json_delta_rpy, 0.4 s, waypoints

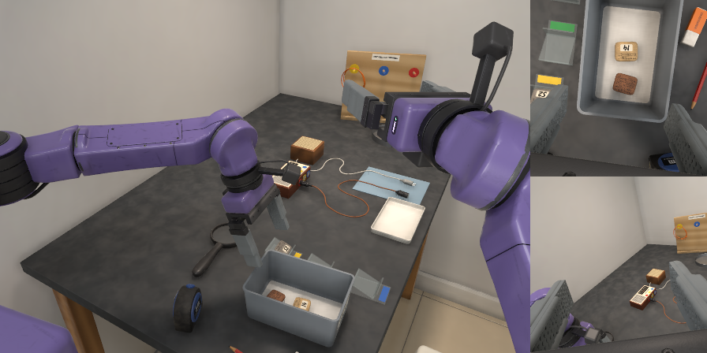R 509 -335 465, 85 52 -7, 52 -85 -8, 94. L 546 -163 151, 2 -31 -95, -99 15 -7, 94. Camera -11 -361 655, 80 29 -53, 34 -94 0

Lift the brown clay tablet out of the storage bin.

{"right": {"position": {"x": -0.3, "y": 0.6, "z": -0.1}}, "left": {"position": {"x": -7.0, "y": -1.9, "z": -2.5}, "rotation": {"roll": -0.2, "pitch": 4.3, "yaw": 3.5}}}
